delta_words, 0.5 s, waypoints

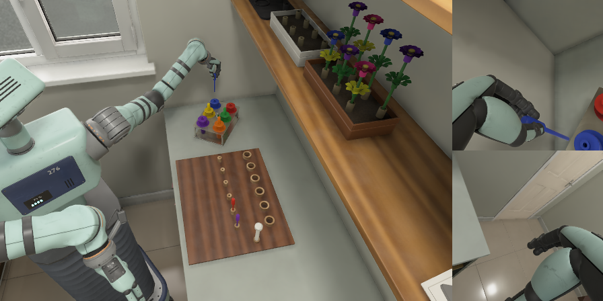R -210 733 241, 0 100 0, 66 0 -75, 81, tips 13 -10 103, 18 89 104, 3 90 105. L -47 848 1254, 0 100 0, -66 0 -75, 6, tips 13 -31 104, 17 -48 105, 3 -51 105. Base. Camera 1096, 1 74 67, 100 -1 0

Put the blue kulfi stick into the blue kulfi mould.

R right 0 L left 2 down 24 near 12 tipaway 2 tipright 1 close 6t501494498i499504499m500505498 B500500500
